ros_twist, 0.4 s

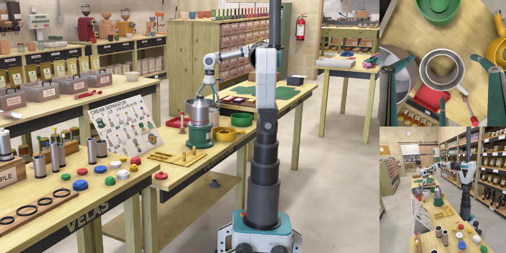R 327 -590 129, 0 0 -100, 26 96 0, 165, tips 0 -89 200, 77 44 200, -76 44 200. Base. Camera 128 1944 773, 12 -95 -29, -99 -13 0

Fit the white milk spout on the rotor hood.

twist: {linear: {x: 0.009, y: -0.001, z: 0.000}, angular: {x: 0.00, y: 0.00, z: 0.04}}
gripper: {position: 0.165}
thumb: {thumb_x: 0.000, thumb_y: 0.000, thumb_z: 0.000}
index: {index_x: 0.000, index_y: 0.000, index_z: 0.000}
middle: {middle_x: 0.000, middle_y: 0.000, middle_z: 0.000}
cmd_vel: {linear: {x: 0.000, y: 0.000}, angular: {z: 0.000}}
